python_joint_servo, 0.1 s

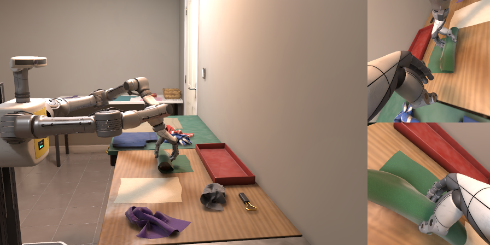R joints 89 32 -74 66 -104 76 -128, 711 -2 46, -25 -1 -97, 97 2 -25, 54, tips 12 12 134, 25 82 135, 7 84 135, -12 83 131. L joints 66 70 -41 108 94 -72 3, 655 263 174, 0 0 -100, -65 76 0, 31, tips 15 -27 134, 25 -74 135, 7 -74 135, -11 -74 131. Torso joints 554. Base. Camera 622 -1627 571, 11 97 -21, 99 -11 1
right.servo_j([1.561, 0.559, -1.293, 1.146, -1.818, 1.333, -2.228])
right.gripper.move(0.054)
right.move_thumb(0.012, 0.012, 0.134)
right.move_index(0.025, 0.082, 0.135)
right.move_middle(0.007, 0.084, 0.135)
right.move_ring(-0.012, 0.083, 0.131)
left.servo_j([1.153, 1.228, -0.708, 1.881, 1.648, -1.259, 0.046])
left.gripper.move(0.031)
left.move_thumb(0.015, -0.027, 0.134)
left.move_index(0.025, -0.074, 0.135)
left.move_middle(0.007, -0.074, 0.135)
left.move_ring(-0.011, -0.074, 0.131)
torso.move(0.554)
base.move(0.000, 0.000, 0.000)

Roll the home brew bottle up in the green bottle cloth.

right.servo_j([1.556, 0.491, -1.273, 0.953, -1.710, 1.408, -2.385])
right.gripper.move(0.039)
right.move_thumb(0.016, 0.050, 0.125)
right.move_index(0.024, 0.062, 0.131)
right.move_middle(0.006, 0.071, 0.132)
right.move_ring(-0.012, 0.079, 0.131)
left.servo_j([1.154, 1.227, -0.708, 1.880, 1.649, -1.259, 0.045])
left.move_index(0.025, -0.074, 0.136)
